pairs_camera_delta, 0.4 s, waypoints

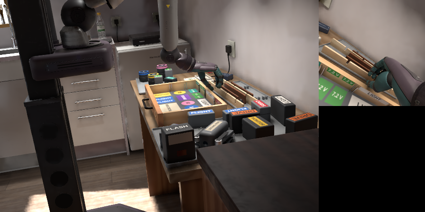R 229 -84 1369, 43 84 33, 89 -46 0, 11, tips 14 32 125, 21 58 125, 4 58 125, -12 58 122, -28 61 109. Base. Camera 1195, -10 -95 -31

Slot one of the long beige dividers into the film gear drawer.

position x=+4 y=-7 z=-3 rotation rx=-0.1 ry=-0.3 rz=+0.1 grip=+12 thumb thumb_x=+1 thumb_y=-12 thumb_z=+2 index index_x=+0 index_y=-1 index_z=+0 middle middle_x=+0 middle_y=+0 middle_z=+0 ring ring_x=+0 ring_y=+0 ring_z=+0 | base forward=+0 left=+0 turn_left=+0.0
